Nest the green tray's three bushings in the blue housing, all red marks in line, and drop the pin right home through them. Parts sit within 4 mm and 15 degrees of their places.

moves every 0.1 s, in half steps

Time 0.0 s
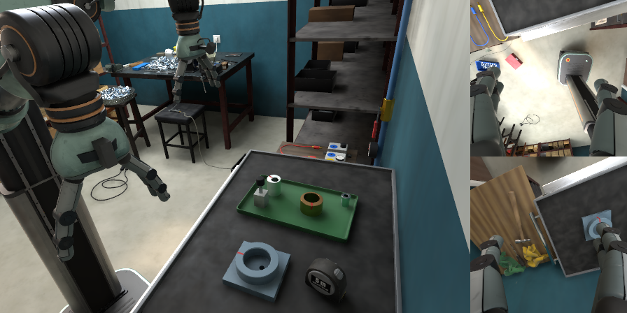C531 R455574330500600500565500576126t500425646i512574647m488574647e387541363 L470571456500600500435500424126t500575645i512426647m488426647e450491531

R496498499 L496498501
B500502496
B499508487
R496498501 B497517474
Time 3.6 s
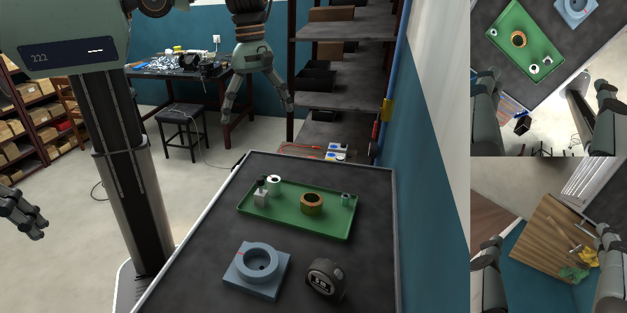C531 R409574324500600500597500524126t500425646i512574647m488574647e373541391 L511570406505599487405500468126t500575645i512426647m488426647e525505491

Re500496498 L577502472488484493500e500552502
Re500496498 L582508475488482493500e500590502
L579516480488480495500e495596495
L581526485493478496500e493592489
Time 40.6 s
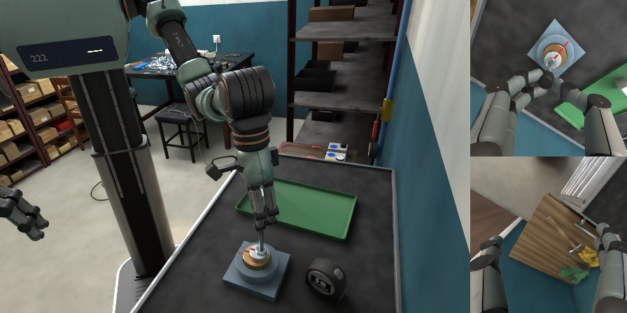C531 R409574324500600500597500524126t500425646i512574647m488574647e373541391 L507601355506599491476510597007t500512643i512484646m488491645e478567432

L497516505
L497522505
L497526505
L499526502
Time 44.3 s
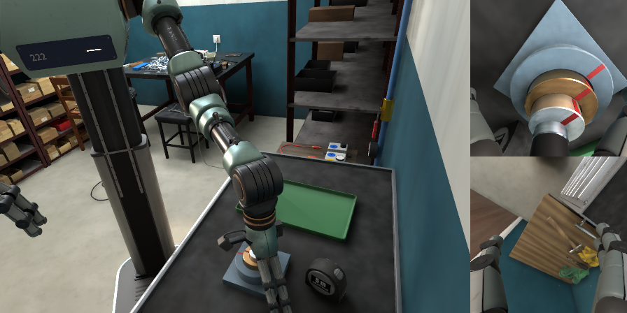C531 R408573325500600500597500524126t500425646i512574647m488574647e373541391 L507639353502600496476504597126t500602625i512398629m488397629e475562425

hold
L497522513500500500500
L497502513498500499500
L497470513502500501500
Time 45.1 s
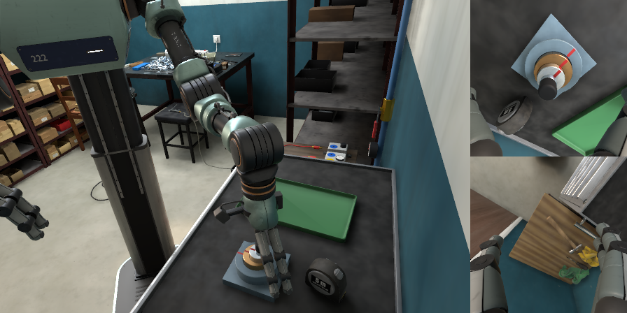C531 R409574324500600500597500523126t500425646i512574647m488574647e373542391 L506620354501600497476503597126t500602625i512398629m488397629e476567430

L497400503
L494408510
L490424519
L489442521
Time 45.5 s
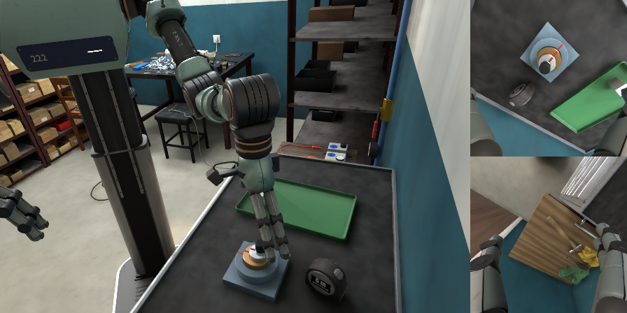C531 R409574324500600500597500524126t500425646i512574647m488574647e373541391 L505602357501600497476503597126t500602625i512398629m488397629e478566430

L487462522
L490480517
hold
hold
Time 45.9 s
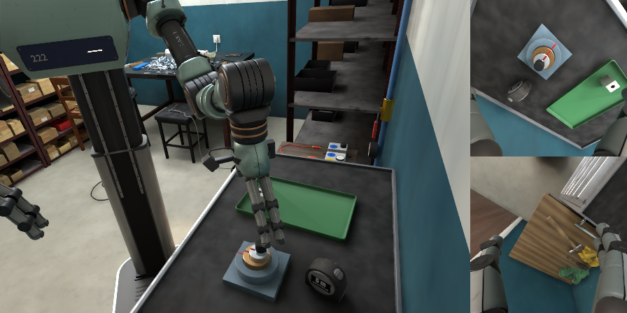C531 R409574324500600500597500524126t500425646i512574647m488574647e373541391 L504598359501600498476502597126t500602625i512398629m488397629e479567432

hold
hold
hold
L496498501
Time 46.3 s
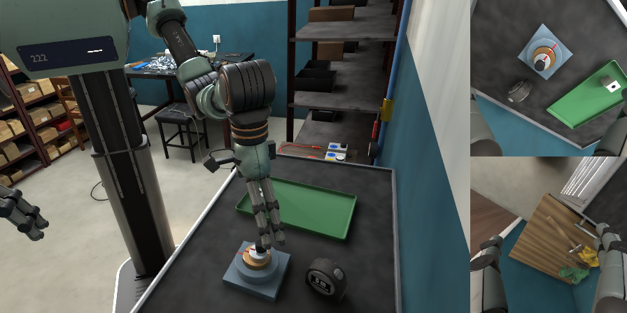C531 R409574324500600500597500523126t500425646i512574647m488574647e373541391 L504598359501600498476502597126t500602625i512398629m488397629e479566431

hold
L496498501
hold
hold
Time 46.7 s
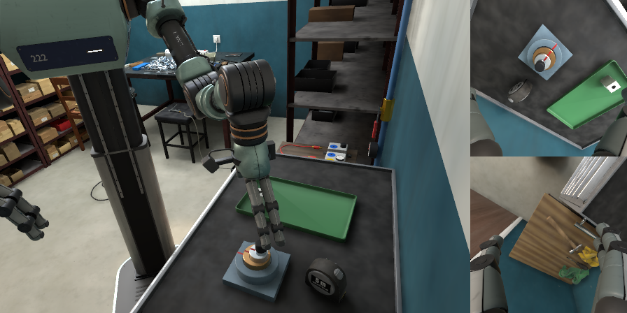C531 R409574324500600500597500524126t500425646i512574647m488574647e373541391 L504598359501600498476502597126t500602625i512398629m488397629e479566431

hold
hold
hold
hold
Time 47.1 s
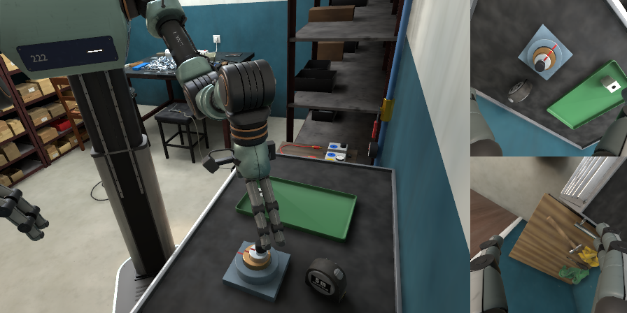C531 R409574324500600500597500524126t500425646i512574647m488574647e373541391 L504599359501600498476502597126t500602625i512398629m488397629e479566431

done
